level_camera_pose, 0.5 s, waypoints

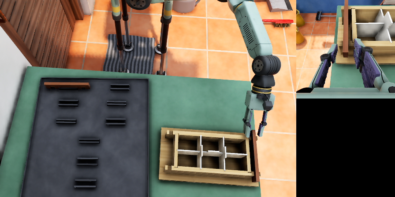R 408 943 258, -4 65 -76, -100 1 6, 38. Base. Camera 1048, 2 93 38, 100 -2 0
R602736315496565424400501506038 B500500500

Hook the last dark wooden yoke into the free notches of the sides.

R600722315493565424401501511038
